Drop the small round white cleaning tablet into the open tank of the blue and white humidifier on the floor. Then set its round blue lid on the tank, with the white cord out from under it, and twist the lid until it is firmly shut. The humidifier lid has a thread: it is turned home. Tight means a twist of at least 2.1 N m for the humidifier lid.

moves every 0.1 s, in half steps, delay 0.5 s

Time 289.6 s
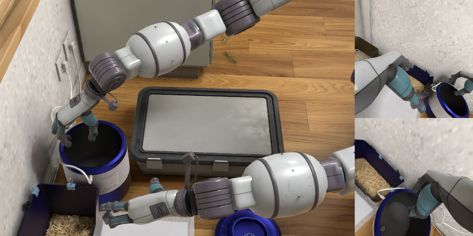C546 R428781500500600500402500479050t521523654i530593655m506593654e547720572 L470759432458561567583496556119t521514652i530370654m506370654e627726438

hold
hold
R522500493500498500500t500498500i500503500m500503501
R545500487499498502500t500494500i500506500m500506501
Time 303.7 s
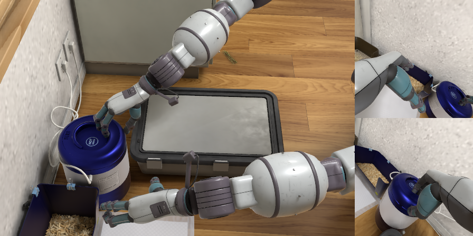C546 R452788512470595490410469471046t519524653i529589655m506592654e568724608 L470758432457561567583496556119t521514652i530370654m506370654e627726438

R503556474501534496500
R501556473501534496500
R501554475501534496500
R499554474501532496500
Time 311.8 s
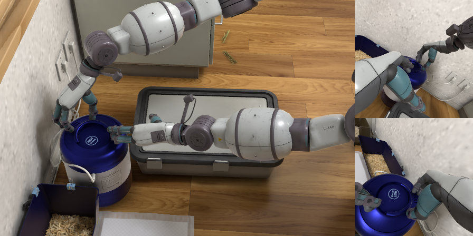C546 R423783518501600499416501446057t521517653i530593654m506595654e544712582 L465780514452549573585508551115t522513652i530371654m511382655e617723459

Lm474490499
Lm474488498
Ri500504500 Lm473486498
Lm473485497
Lm473483497
Lm472483496
Ri500497500m500497500 Lm472483496
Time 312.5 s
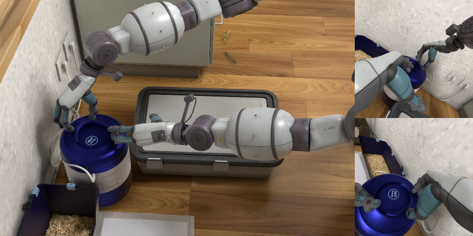C546 R423783518501600499416500446057t521517653i530592654m506595654e544712582 L465780514452549573585508551116t522513652i530371654m511380655e618723459

Rt499501500 Lm472483496
Lm471484496
Lm471484496
hold
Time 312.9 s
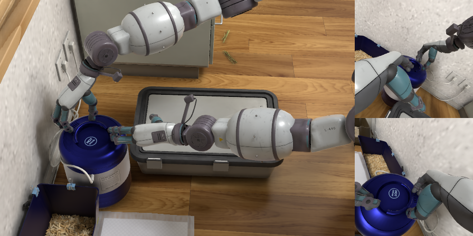C546 R423783518501600499416500446057t522518653i529595654m506596654e544712582 L465781514451549572585508552118t522513652i530371654m511376655e618724460

hold
hold
hold
hold
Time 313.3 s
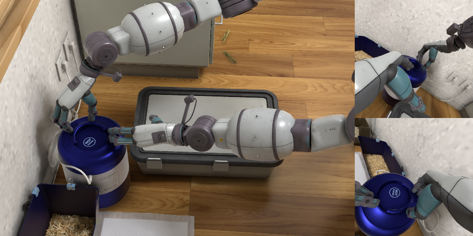C546 R423783517501600499415500447054t523519653i529595654m506593654e544712582 L465781513451550572585509552119t522513652i530371654m511372654e619724460

hold
hold
hold
hold
hold
hold
Rt499499500
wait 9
Lm471485496
hold
L503542492
L503512499506498472500m471488496e478466456
L501474504504500465500m471491496e470446425
L506470502505500470500m474494496e472448424
L514490492m484498497e490472445
L517510495m494503499e503492469
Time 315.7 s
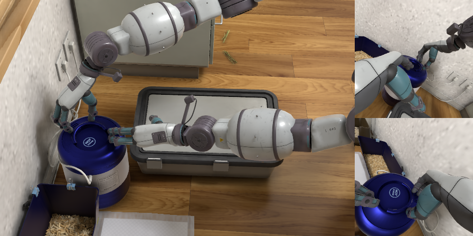C546 R423783517501600499415500447054t523519653i529594654m506593654e544712582 L465781513450550571585509553119t521513652i530371654m511369654e619725460

L515520495m499507501e504502482
R505530504 L511530493503498491500m501511502e503500491
R506532502 L507536492504498489500m502514503e497494497
R506540502 L506542496505498485500m501516503e489486500
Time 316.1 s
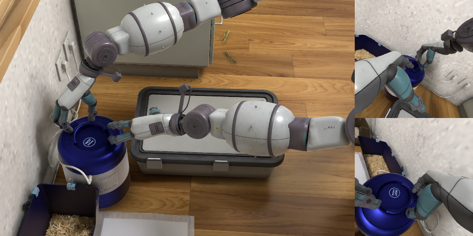C546 R423783517501600499416500447055t523518653i529593654m506592654e544712582 L467775515457555572586499552119t521513652i530371654m489357651e616719449

R508548503 L506548496509498482500m499518503
R509556505 L506552496509498480500m496520504
R510564508503502497500 L506558496509498480500m494521504
R514570509503508497500 L507558492509498480500m492521504
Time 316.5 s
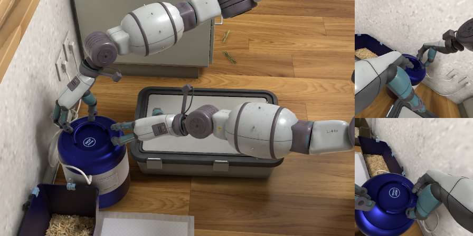C546 R423783517501600499415500447055t523518653i529594654m506593654e544712582 L468776513458556572585498552119t521513652i530371654m497358651e617719447

R517574512505514498500 L510560489505502481500m489521504
R520576516506518496500 L509558486m486521504
R522576516506520496500i499500500m500503501 L510558484m484521504
R522576516506522496500 L509556482m482521504
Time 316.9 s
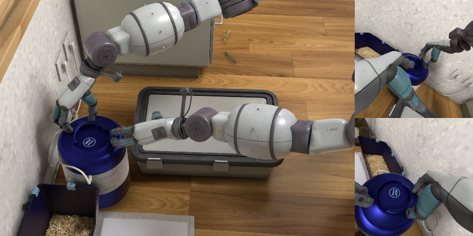C546 R423783517501600498415500447055t523519653i529594654m506593654e544713582 L468778511458556572584495554119t521513652i530371654m508362651e616718448

R522578516506522496500 L509556480
R518576515 Lm481519503
R515576512505508493500 L512554490m480518502
Lm479518501
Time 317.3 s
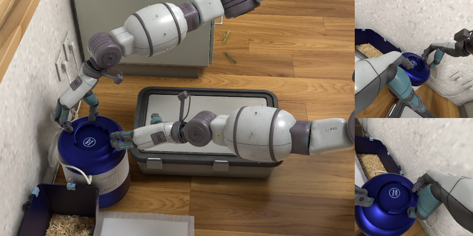C546 R424783518501600498411500455053t519523652i531597654m506594654e545714583 L467779509458553574584492554119t521513652i531372654m514369653e615717448

Lm478517501
Ri499493500m499495500 L511554493506494477500m477517500
R513580511505506493500 L510554491506492477500m476517500
R514584514505508493500 L507556488509490476500
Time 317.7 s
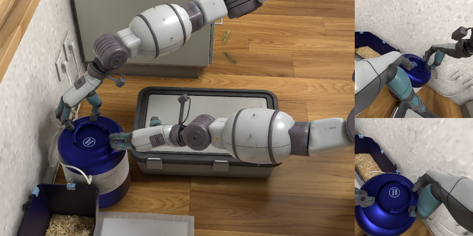C546 R426783519500600498406499465051t518526651i531599654m507598654e547716586 L467779507459555573585495552119t521513652i531372654m514372655e614715446

R518586515506512494500 L504558482509490476500
R522590516506518494500 L504560478509488476500m476516500
R524592515507520492500i499498500m500501501 L504562476507488475500
R526592516507522492500 L505562474507486475500m475512499
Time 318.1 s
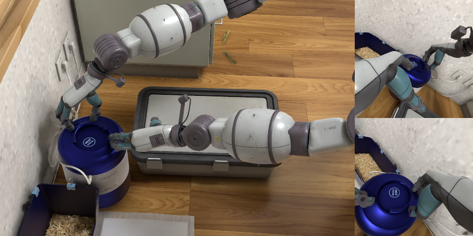C546 R426783519499600498406499465051t518526651i531598654m507598654e547716586 L467779507459555573585496552119t521513652i531372654m514373655e614715446

R528594517507522492500 L503562474509486476500
R528594517507522492500 L504562472509486476500m474510499
R527594514507522492500 L502560471506486477500m474508500
R526594511508522490500 L503560475506488477500m474505500
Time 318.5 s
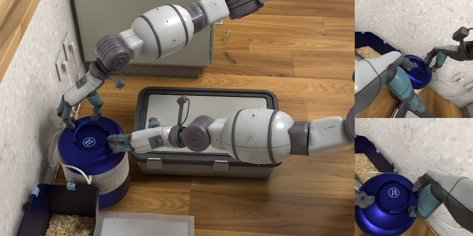C546 R427783520499600498404499473049t519527651i531598654m506594654e549717586 L465779506457553573584495554118t521513652i531372654m515375655e614715448

R525594513506520489500 L501560479508488477500m473503500
R525594513505518491500 L501560479508488477500m473501500
R523594513506514489500 L504560482508490477500m473498500
Lm472495500
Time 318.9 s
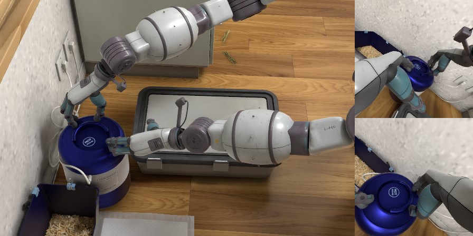C546 R430783521499600498401498487049t519529651i532600654m507597654e551720587 L464779503454552572582493558116t522513652i531373654m515380654e614717450

R518592509506506489500 L508562484m472492500
Rt503488503 Lm471490500
Lm471488499
R494526500501500498500 L494522500501500498500m470486498
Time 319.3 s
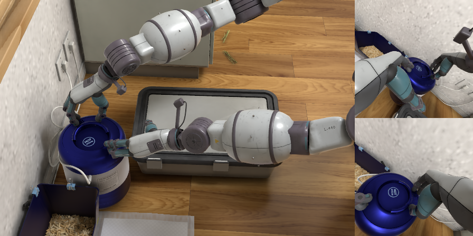C546 R431783521498600498400498496047t518531650i532600654m507598654e553722587 L463779502452551571580492560115t522513652i531373654m514383654e614717451

Lm470484498
Lm475481497
Lm479477496
L505542491m481476495
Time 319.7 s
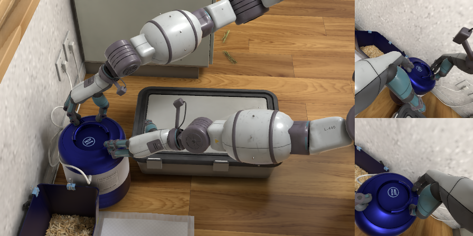C546 R431783521498600499400498497048t519531650i532600654m507598654e553722586 L463779502452551571579491560115t522513652i531373654m514383655e614717451

Lm483473495
Lm484471494
Lm485469493
Lm486467493
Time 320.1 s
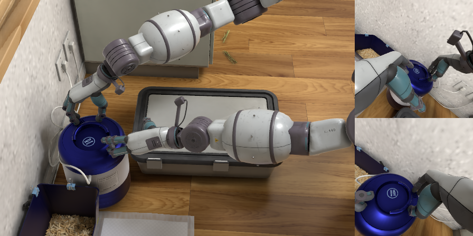C546 R430783522498600498400498497050t520526652i530596654m506596655e553721587 L461776503450549571581497559115t521513652i530372654m499383655e615719452

Lm487466492
Lm487468492
Lm488472492
Lm489477493
L506526496504498489500m490482494
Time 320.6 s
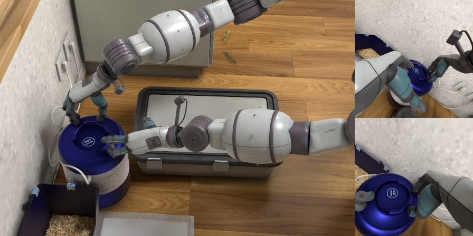C546 R430783522499600498400499497051t521525652i530596654m506596654e552721586 L461776503450549571580497559117t521513652i530372654m499379654e616719452

L507502498502500494500t500501500i500499500m489486496e504498476
L515488499490504503500m490494498e513502458
L529492496468514507500m493500500e522506444
R506528500 L540502500445524512500m506514504e523506442
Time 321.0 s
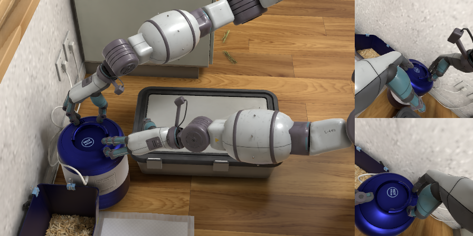C546 R430783521499600498400499497051t523524652i530596654m506595654e552721586 L461777503449550570580497560119t521513652i530372654m503361653e616720453

L540518495427530514500m510519505e515496446
L531528492417534517500m510516503e503486456
L517536487412536519500e491476471
R504528501 L502538484417536519500e483472488
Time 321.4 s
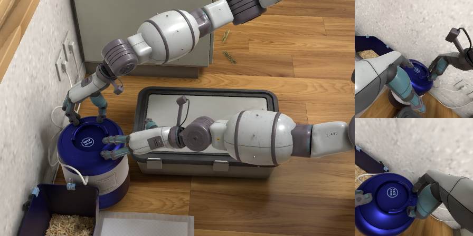C546 R430783521499600498400499497052t522523652i530596654m506595654e552721586 L464776502449553568582504558119t521514652i530372654m494348649e620722446

L492538482428532516500e480478503
L488536485447524511500m500501500
L490534492468512505500
R506530500 L492532497487504500500
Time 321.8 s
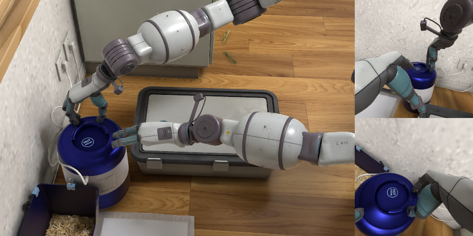C546 R430783521499600498400499497051t522524652i530596654m506595654e552721586 L471779501453575546588535533119t521514652i530372654m504366654e622722439

R508534503502500501500 L496532499496502494500
R508540503 L496528499498500493500
R508546503 L499526497501500492500
R508548501 L499530497502498490500i500499500m500500501
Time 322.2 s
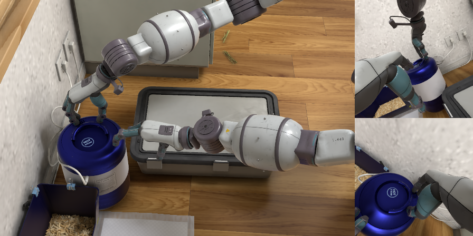C546 R430783521499600498400499497052t522524652i530596654m506595654e552721586 L470787496448585512584553487119t521514652i530372654m506369654e618718441

R506548500503500499500 L497530497
Lm500503501
R508548501 Lm500503502
Lm500504502
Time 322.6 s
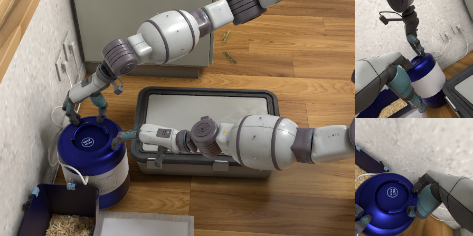C546 R430783521499600498400499497051t523524652i530596654m506595654e552721586 L470791495449586509584552484119t521514652i530371654m506369654e617717443

hold
Li499502501m500505502
hold
Li499503501m499506502
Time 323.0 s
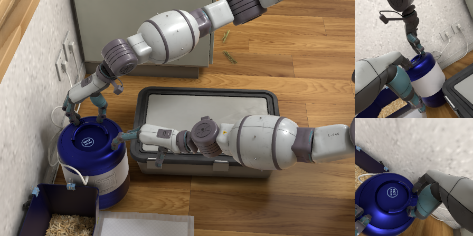C546 R430783521500600498400500497051t522524652i530596654m506595654e552721586 L470792495449586510584551484119t521514652i530369653m506367654e617718443

R508552503 L498534499500498487500
R508558503503502499500 L497544497500498483500m499506501
R509564503503502497500 L498552495501496481500m499507501
R512570502504504495500 L496560492499496478500
R514574503504506495500 L497566490500494477500i499503501m499508502
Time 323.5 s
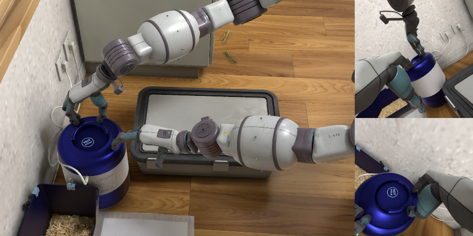C546 R430783521500600498400499497051t522524652i530596654m506595654e552721586 L470791495449585509584552484119t521514652i530370653m506368654e617718444

R518578504502508494500 L495572485496494477500i499504501m498510503
R519582505503510492500 L495576483491498478500i498506502m497513504e463466538
R519584505505512493500 L494578481486500480500i497508503m496517505
R520584503505512491500 L482570474482502481500i496514505m495526507
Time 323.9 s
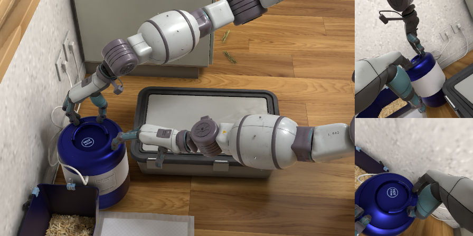C546 R430783521500600498400500498051t522524652i530596654m506595654e552721585 L470792495450586509585551484119t521514652i530369653m507367653e616717444

R492530499499498496500 L492524499499500497500t500498501i498527511m496541513
L462486493490506505500i496543522m495565527
R495530496501498498500 L420444492i499525510m500548513
L431428473477506498500i501499500m502503500
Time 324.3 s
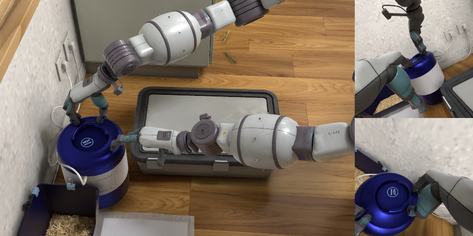C546 R431783521499600497400499504052t521527652i531598654m507599654e553723584 L473794495454587515588547494119t521514652i532356647m509349648e619721445

R506532502 L486492497i501493498m502490498
R504528501 L501510504i501493498m502488498
R506510502t502496501i500502501m500503501 L513500498493504495500i501493498
R506488502t501492501i500506501m500508501 L531492490484508498500i501493498
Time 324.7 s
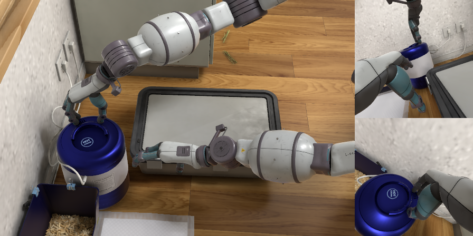C546 R429783521500600497400500503055t520519653i530596654m506594653e552722585 L479804499453586523588547502113t522512652i528378656m504380657e625728448

R506468500500498500500t501490500i500509500m500510500 L538490478457518506500i501497499m500499500
R506450500499496502500t500492500m500508500 L531490467429530514500i500501500
R515460499499486508500 L519488464408538518500e494470457
R527478497498476512500t500498500 L508488460400540519500e499482474
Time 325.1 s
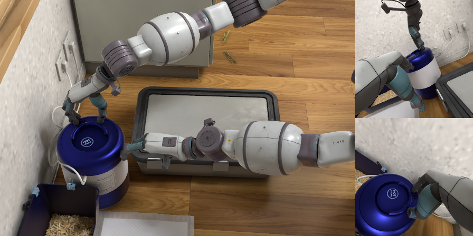C546 R430783521500600497400500504054t520521653i530596654m506595654e553722584 L474799495454587516588547496115t521512653i529377656m506375655e621723445

R535492498496468516500 L498484470395542519500e502496490
R542498496495464519500 L491480471395542519500e505504498
R546506496496462522500 L487472478395542519500e502502501
R546512497497460520500 L485468484396542522500e501504503
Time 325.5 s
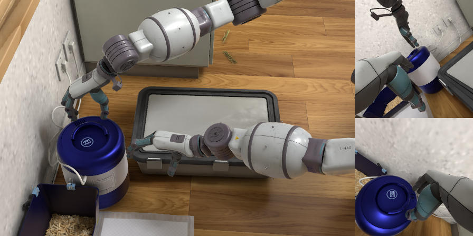C546 R431776521499600497400499501074t521511653i530605655m506606654e553721590 L481797489448585489581546464119t521512653i530372654m506372655e623719431

R539516497496464518500 L485464495396542522500e497498501
R532520499495470515500 L484464503394542521500e497498501
R524518498497480509500 L484462513397542520500e498500506
R511508500499490504500 L486468520400540519500e503508510
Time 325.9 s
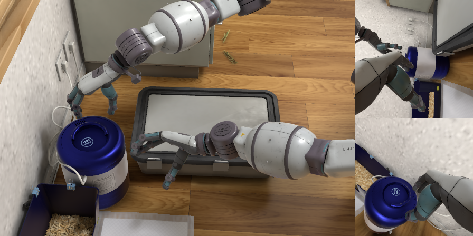C546 R437774520489599495403488481076t521510653i530606655m506606654e558720600 L480792482430557457561517423119t521512652i530373654m506372655e623718429

L489476517424530515500e503508510
R500502500498500499500 L496490511461516507500e502506505
Le502502501
R500500500
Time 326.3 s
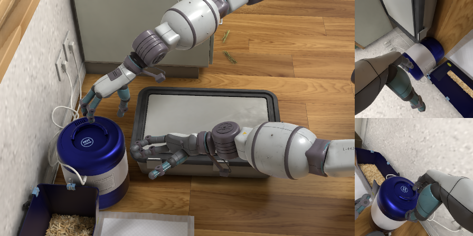C546 R445776519477597489413474458076t521510653i530606655m506606654e565718613 L476783480410508457537460416119t521512652i530373654m506372655e623718429

hold
Lt506497501i500497499
Lt541471502i502483493m500490499
Lt570436486i504470485m500474495
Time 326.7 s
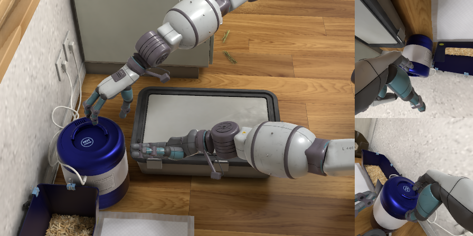C546 R446777519476596487415472454076t521510653i530606655m506606654e565717614 L473776484404480481527425440119t521512652i530373654m506372655e623719431

Lt564405461i507459471m500457485
L500500500t518396443i505471477m500457479
Lt483423454i503483483
Li501492491m500484486
Lt483486492m500491491
